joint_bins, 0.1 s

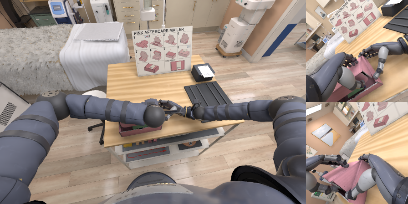R joints 59 49 -112 87 42 37 106, 463 -87 949, -24 96 -14, 97 23 -9, 96, tips 18 -15 121, 21 113 120, 4 115 120, -13 116 117, -28 107 100. L joints 70 10 -100 112 27 -96 104, 434 -57 987, 8 0 -100, -100 1 -8, 61, tips 15 -11 124, 21 -87 126, 4 -87 125, -13 -88 122, -27 -88 109. Torso joints 820. Base. Head -8 54. Camera 122 -10 1522, 58 -8 -81, -14 -99 0

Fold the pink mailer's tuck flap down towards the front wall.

128 128 128 128 128 128 128 255 128 118 125 129 131 127 128 130 128 127 129 128 128 131 126 128 128 128 128 128 128 128 124 128 129 128 128 128 128 128 128 128 128 128 128 128 128 128 128 128 128 128 128 128
